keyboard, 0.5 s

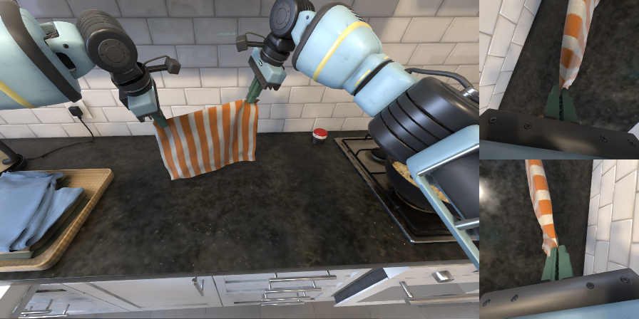R 34 214 516, -36 90 23, -33 -35 88, 2. L -210 242 423, 3 92 39, 32 36 -88, 3. Base. Head 0 42. Camera 1411, 0 67 74, 100 0 0

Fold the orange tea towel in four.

R> d2 f20 s5 l1 x2 L> d1 f20 s5 x3
